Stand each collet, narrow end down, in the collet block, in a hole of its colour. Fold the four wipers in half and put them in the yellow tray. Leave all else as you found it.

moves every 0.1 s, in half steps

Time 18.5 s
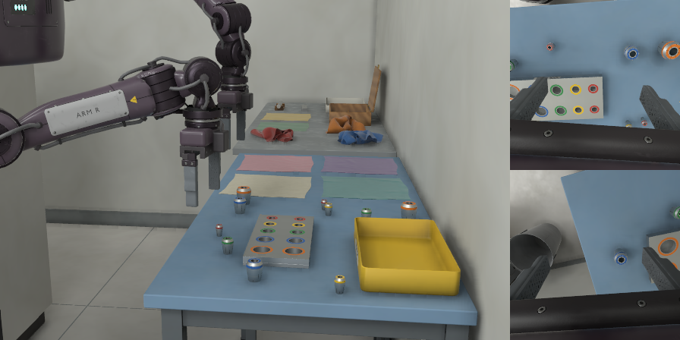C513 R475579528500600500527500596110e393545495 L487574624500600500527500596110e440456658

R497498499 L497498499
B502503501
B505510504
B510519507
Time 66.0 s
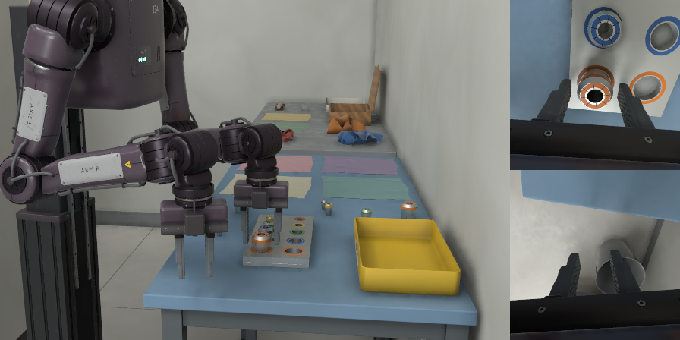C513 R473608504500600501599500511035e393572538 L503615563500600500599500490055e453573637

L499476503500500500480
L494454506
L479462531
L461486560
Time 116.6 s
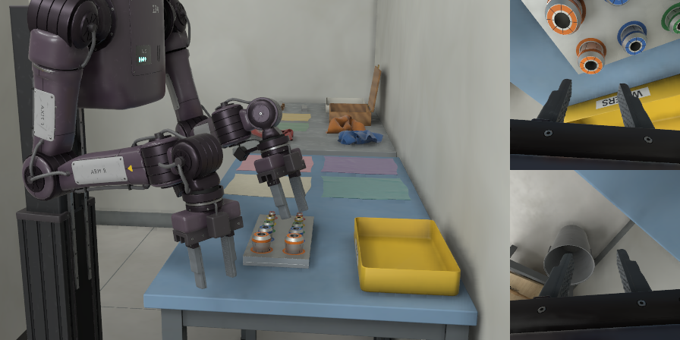C513 R483609500514599496579491561050e400573549 L520598564529594479564497577054e462572642

R511498496494472496500 L490486537509528501500
R511498496492470496500 L490496539509526501500
R511498496493470498500e516502509 L488502540509526501500
R509500497493472498500e518502509 L488502540509528501500
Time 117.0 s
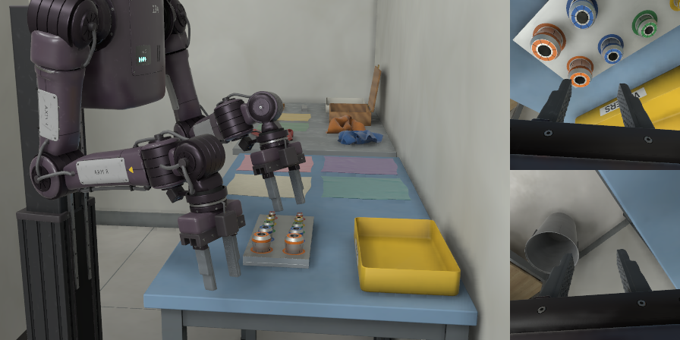C513 R486609499517598495563493578050e403573552 L518598572524595480579493561054e461572649

R509498497495472498500e512502504 L489502542509526501500
R508498497495472498500e511502501 L491502541511526501500
R508498497494472500500e511500501 L489502542511528501500
R508498497494472500500e512500498 L488500540509526501500
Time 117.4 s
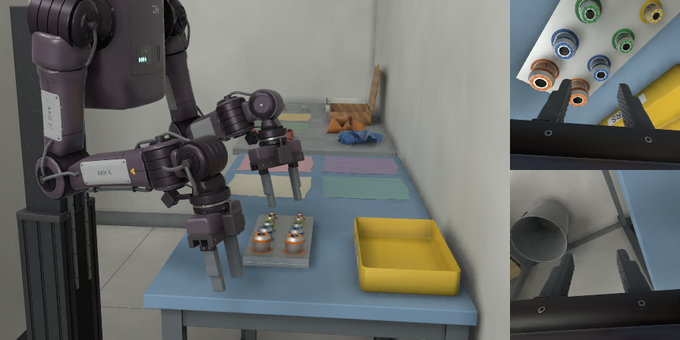C513 R488609498519598495544496590050e405573553 L516598581519597483590490543054e457573655

R508498497494472500500e511502501 L488502540509526501500
R505498496494470500500 L491502541509526501500
R503498497494472500500 L491502541509526501500
R504498499494472502500 L489502542509526501500
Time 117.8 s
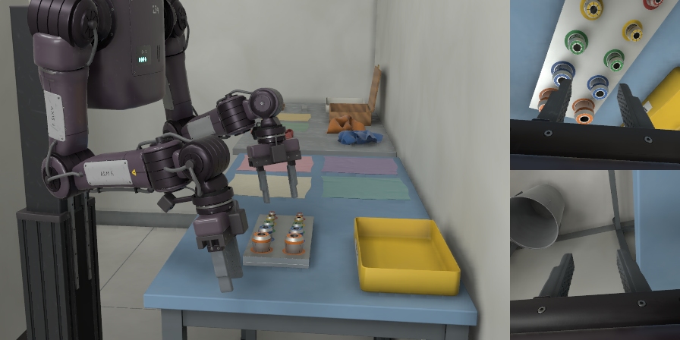C513 R489609497520598495523501597050e408574553 L514599590515598486597488523054e453573659

R503498497494472502500 L488500540511528501500
R501498497494472502500 L488502540511528502500
R501498497494470502500 L491502541509526501500
R501498497494470502500 L489502542509526501500
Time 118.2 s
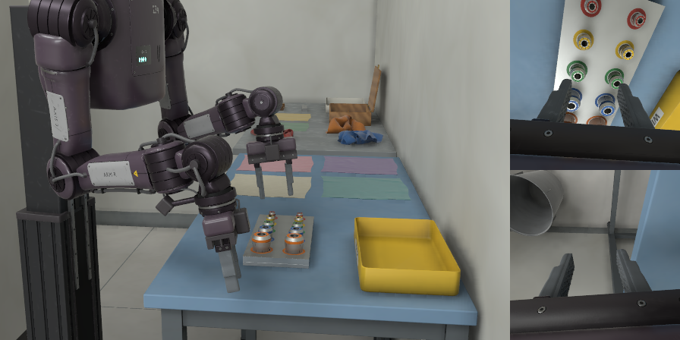C513 R490609496520598495500505600050e410574553 L512599599511599491599489501054e449573664

R499498498495472504500 L489500542509526501500e493496522
R497498499495472504500e500502487 L490500539509526501500
R499498498495472504500 L492502537509524501500
R497500499495472504500 L492502532509520501500
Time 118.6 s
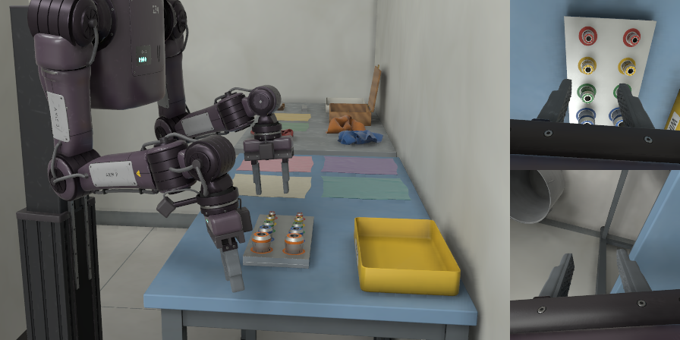C513 R490609496518598495478508597050e411574552 L510600608509599495598490481054e446572668

R497498499495472504500 L494500525506516500500
R497498499496472506500 L495500517504512501500
R496498499496472506500 L497500510
R496498499497470503500
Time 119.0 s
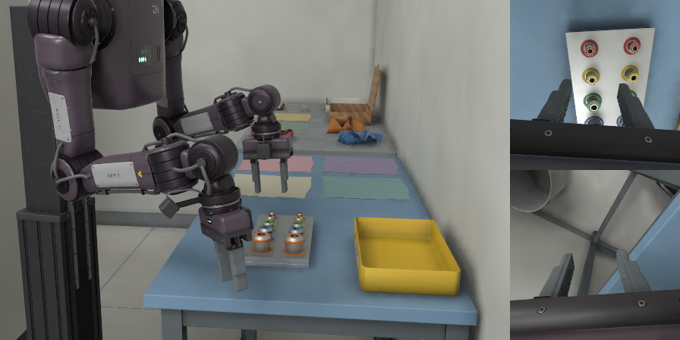C513 R490609495515599496456510589050e413574551 L510600611508600497596491474054e445572670

R496498499498470505500 L498498501
R494498500498472505500
R494498500498472505500
R494498500498470505500e503500490
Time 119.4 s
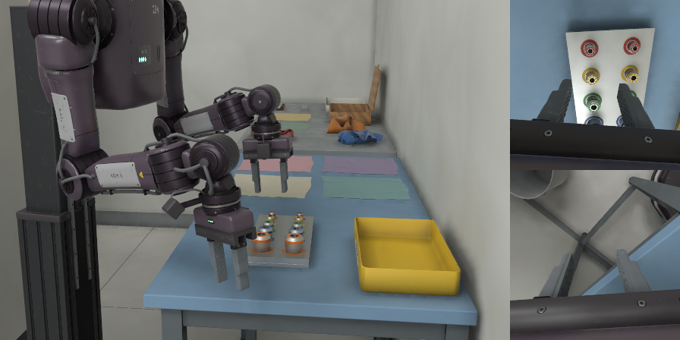C513 R489608495512599497437510577050e415574552 L510600611508600497596491474054e445572670

R494498500498470507500
R492498501498472507500
R492496501498472505500
R492496501499472504500
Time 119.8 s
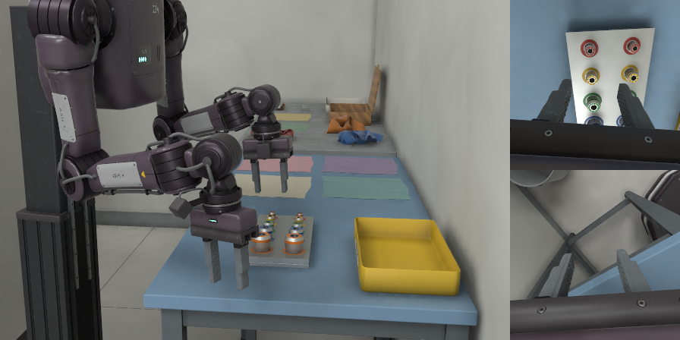C513 R488608495508600498421507560050e416574551 L510600611508600498596491474054e445572670

R492496501500470506500e506502494
R492496503500470506500
R492496501500472506500
R490496501500472506500
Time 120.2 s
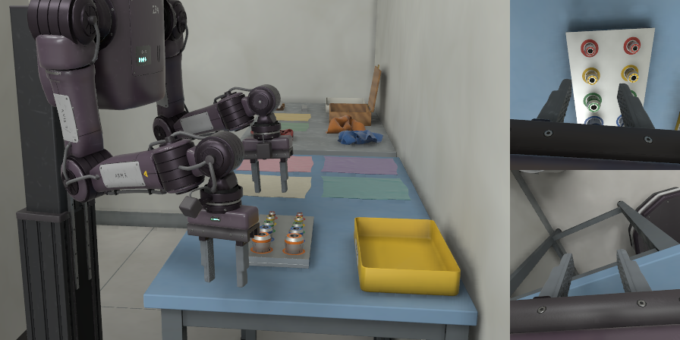C513 R486607495503600499409503541050e418574550 L510600611508600497596491474054e445572670

R490498501500470506500
R492498501502474506500
R494498502501486502500e501500496
hold
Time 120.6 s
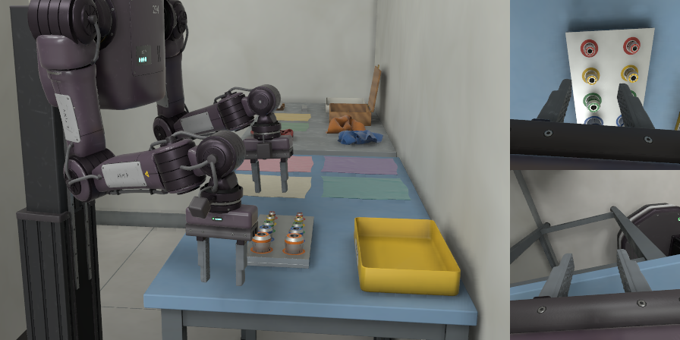C513 R485607496500600500404500526050e419574550 L510600611508600498596491474054e445572670

hold
hold
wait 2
L497498499
R499498503
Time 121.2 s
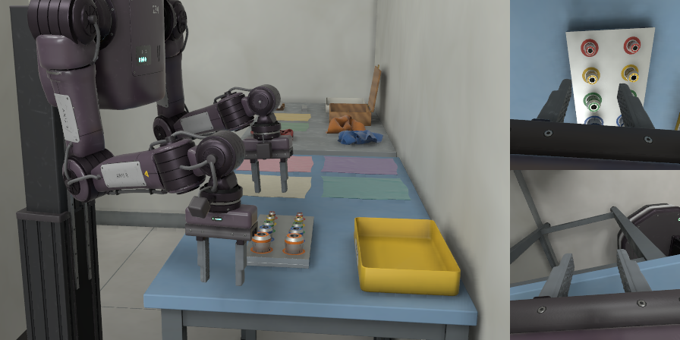C513 R485607496500600500404500527050e419574550 L509600610508600497596491474054e445572670

hold
R498498501
hold
R498496507 L497500499500500500496
R497492528e482500502 L492500494
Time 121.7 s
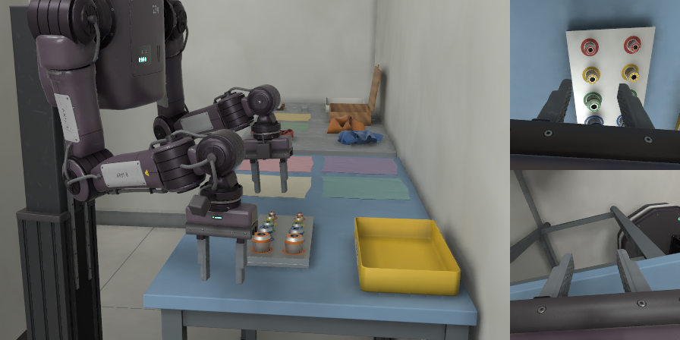C513 R485607497500600500404500527050e418574551 L509600610508600498596492474054e445572670

R495486553e463500504 L484500491501500502500
R493482572e453500504 L477500489
R492480587e454498507 L476500485501502504500
R493482591 L475502483
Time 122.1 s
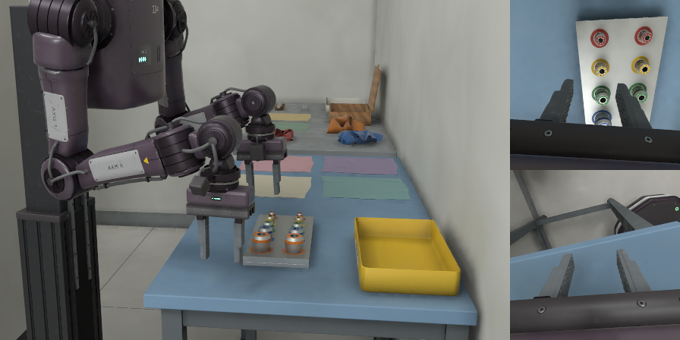C513 R484603514500600499404500527050e408574552 L505600607506600498596494473050e446571671

R496486592 L475502483499500504500
R496490592 L475500483499500504500
R494496593 L475500483501500504500
R493498591 L475502483501500504500
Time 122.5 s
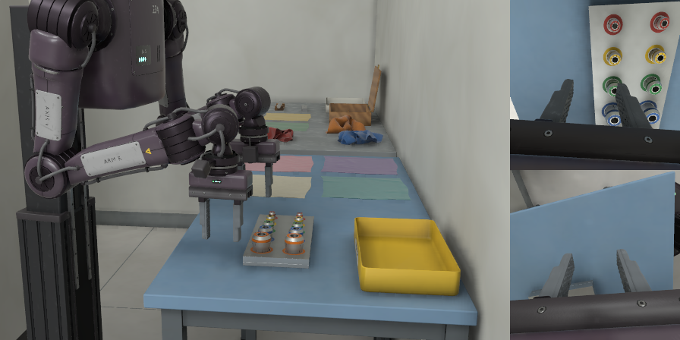C513 R483601535500600499404500527050e400573553 L500601603503600499596497473050e446572670

R495498591 L475502483501500504500
R497498582 L478500484
R497498571 L481500488501500502500
R497498558503500501500 L483500489
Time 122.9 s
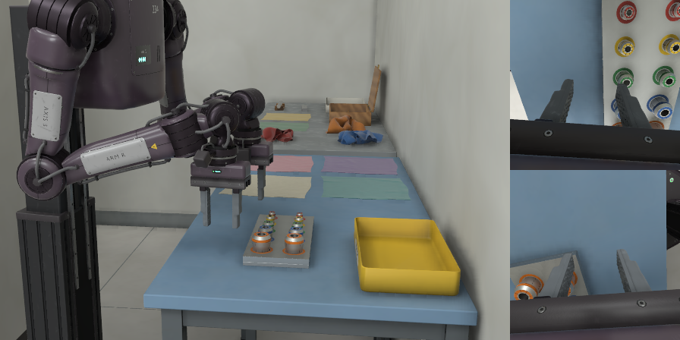C513 R482601552500600499404500527050e397573549 L495601600501600500596499473050e447572670

R497498541 L487500492501500502500
R498500520
hold
hold
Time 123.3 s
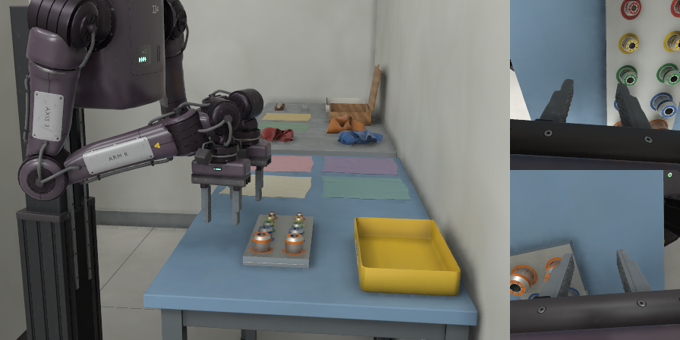C513 R482601556500600500404500527050e397573549 L494601599501600500596500473050e447572669

hold
B500502500
B500508501
B500515503
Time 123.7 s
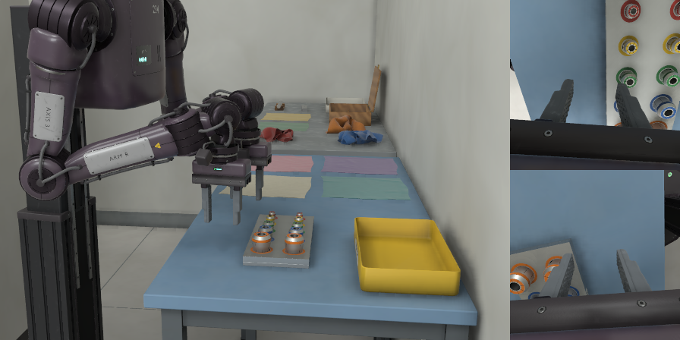C513 R483601557500600501404500527050e398573551 L495601601501600500596500474050e448572671

B500522505
B499529506
B499535507
B499540508
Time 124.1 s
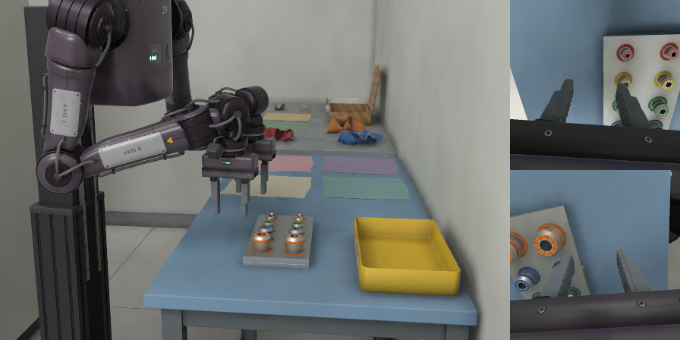C513 R487601572500600500403500525050e401573562 L498601616500600500597500476050e449572683

B499546509
B499551509
B500554510
B499557512
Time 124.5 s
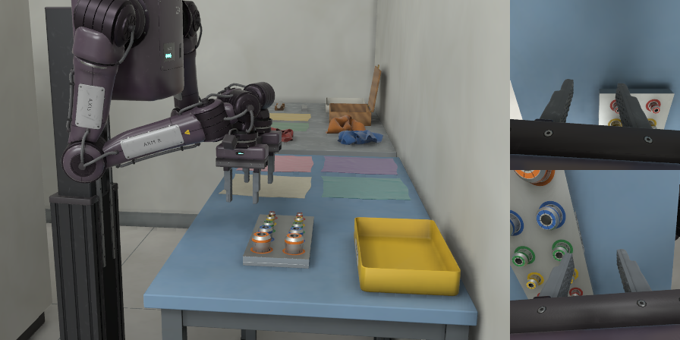C513 R493601597500600500402500522050e408573584 L503601641500600500598500478050e452572706

B499560512
B499563512
B499564512
B498564513
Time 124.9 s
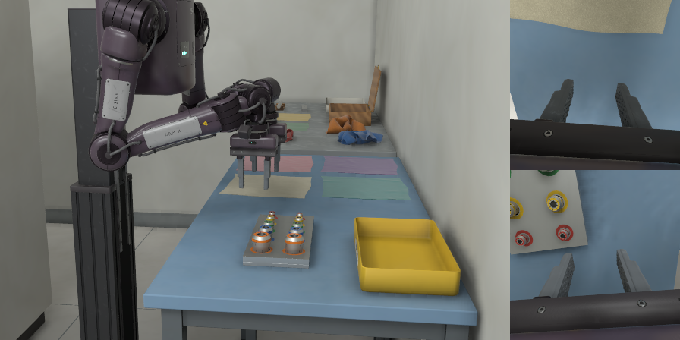C513 R500601628500600500402500518050e415573611 L508601673500600500598500482050e455572735

B498564513
B499562512
B499560512
B499558512
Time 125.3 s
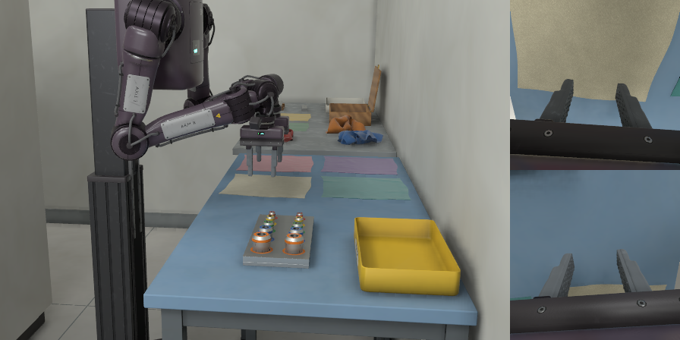C513 R505601658500600500401500514050e421573638 L512601703500600500599500486050e456572763

B499555511
B499551510
B499546509
B499541508
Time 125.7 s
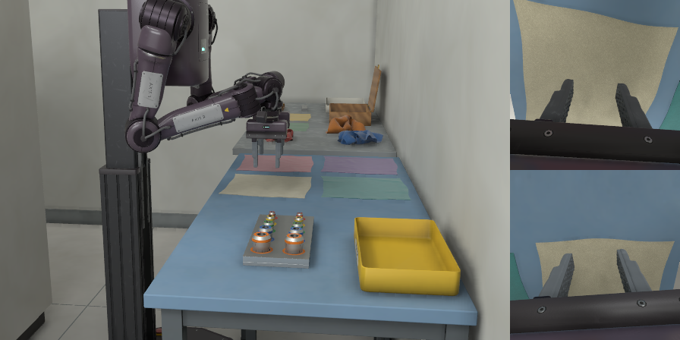C513 R509601683500600500401500511050e425573661 L514601728500600500599500489050e456572787

B499535506
B500529505
B500522505
L499498496 B500516503
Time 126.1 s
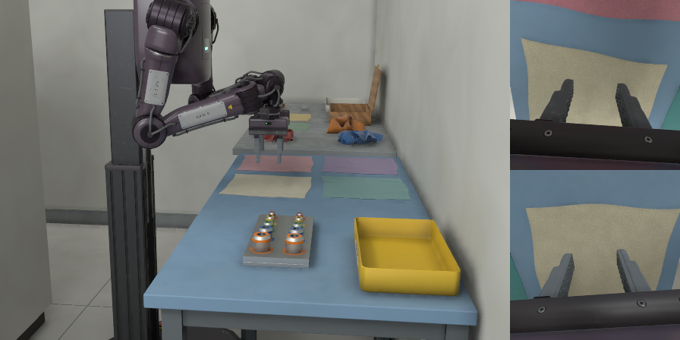C513 R510601696500600500400500509050e427573674 L515601741500600500600500491050e456572801

B500509502
hold
hold
hold
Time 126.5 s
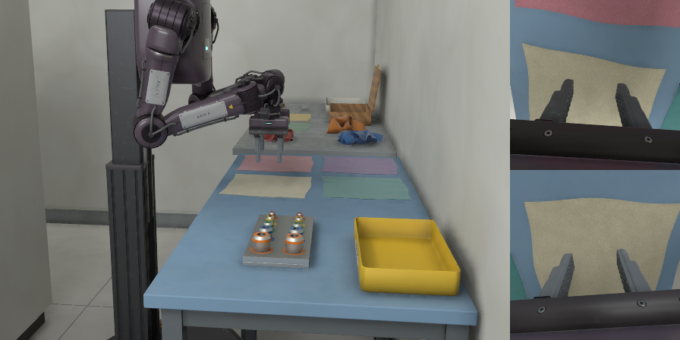C513 R511601697500600500400500509050e428573676 L515601742500600500600500491050e456572803

hold
hold
R495514498500502500500 L499516498500502500500
R491532493500504500500 L497532492500504500500
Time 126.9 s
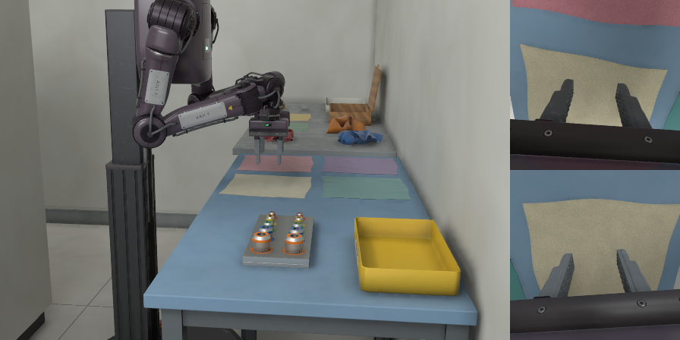C513 R510603697499600500401499510050e427573676 L515604742500600500599500490050e456572803

R487548487500506500500 L497546486500506500500
R487558486500508500500 L498556482500508500500
R487560486499508498500 L498560482500508500500
R487558486499506498500 L499558485500506500500
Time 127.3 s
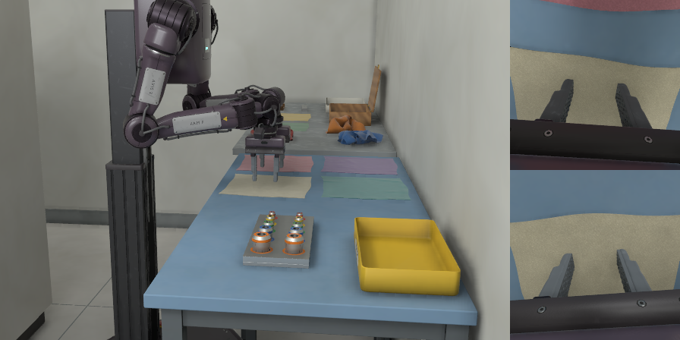C513 R508616694500600500401500516050e423572670 L515616738500600500599500484050e451573799

R488546489500506500500 L499546490500504500500
R492530494 L497530492499504498500
R495518498 L499518496
R497512499 L499510498
